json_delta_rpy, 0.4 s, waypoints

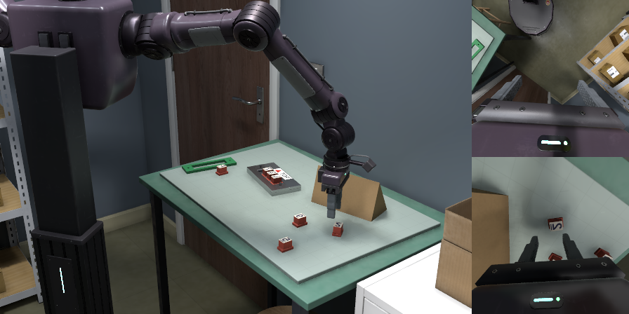R 85 -706 76, 0 0 -100, -99 11 0, 48. L 364 252 408, 0 0 -100, 0 100 0, 110. Base. Camera -1292 -891 797, 88 29 -38, 31 -95 -2

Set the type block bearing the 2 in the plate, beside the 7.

{"right": {"position": {"x": -14.8, "y": -14.8, "z": -16.3}, "rotation": {"roll": -0.1, "pitch": 0.0, "yaw": 2.0}}, "left": {"position": {"x": 0.0, "y": 0.3, "z": -0.1}}, "base": {"forward": 0.0, "left": -0.1, "turn_left": 0.0}}
